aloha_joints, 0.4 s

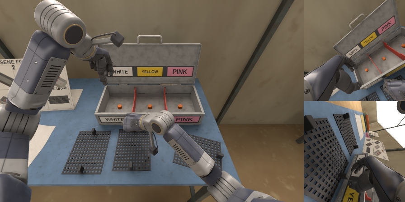R joints 7 29 -49 94 31 -60 -58, 496 90 62, 59 6 -81, -5 100 5, 28, tips 15 25 125, 24 69 126, 7 69 126, -10 40 66, -21 40 59. L joints 30 81 -44 96 50 -111 40, 531 167 323, 0 0 -100, -100 0 0, 40, tips 15 -19 125, 24 -74 126, 6 -74 125, -10 -40 66, -21 -39 60. Torso joints 553. Base. Head 0 45. Camera 115 1 617, 70 0 -71, 0 -100 0
[0.524, 1.419, -0.771, 1.675, 0.870, -1.945, 0.697, 0.42, 0.015, -0.019, 0.125, 0.024, -0.074, 0.126, 0.006, -0.074, 0.125, -0.010, -0.040, 0.066, -0.021, -0.039, 0.060, 0.123, 0.505, -0.857, 1.636, 0.539, -1.055, -1.007, 0.29, 0.015, 0.025, 0.125, 0.024, 0.069, 0.126, 0.007, 0.069, 0.126, -0.010, 0.040, 0.066, -0.021, 0.040, 0.059, 0.553, 0.000, 0.000, 0.000, -0.002, 0.786]

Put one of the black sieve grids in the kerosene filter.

[0.524, 1.419, -0.771, 1.675, 0.870, -1.945, 0.697, 0.42, 0.015, -0.018, 0.125, 0.024, -0.074, 0.126, 0.006, -0.074, 0.125, -0.010, -0.041, 0.066, -0.021, -0.039, 0.060, 0.122, 0.502, -0.858, 1.627, 0.539, -1.044, -1.011, 0.29, 0.015, 0.025, 0.124, 0.023, 0.069, 0.126, 0.007, 0.069, 0.126, -0.010, 0.041, 0.066, -0.021, 0.040, 0.059, 0.553, 0.000, 0.000, 0.000, -0.003, 0.786]
